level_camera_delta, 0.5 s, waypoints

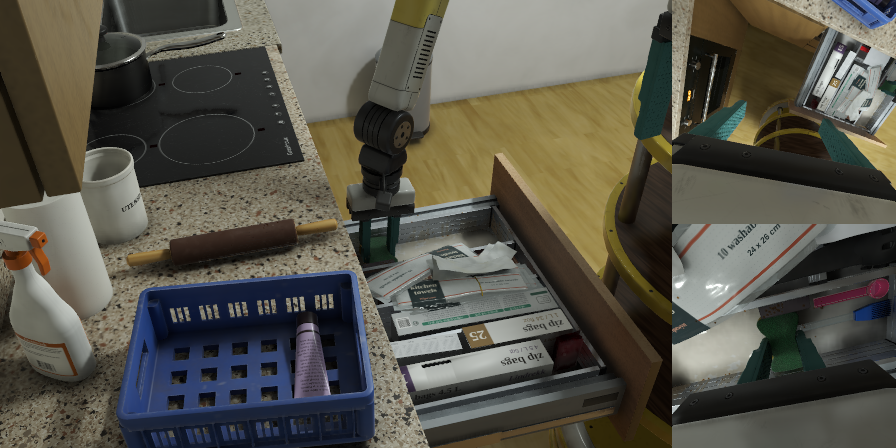R 38 837 969, -4 100 -1, -97 -5 -22, 36. L 302 349 518, 0 100 0, -36 0 93, 110. Camera 865, -3 62 78, 100 5 0

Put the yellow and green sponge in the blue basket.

R497509500500500500498 L500500500
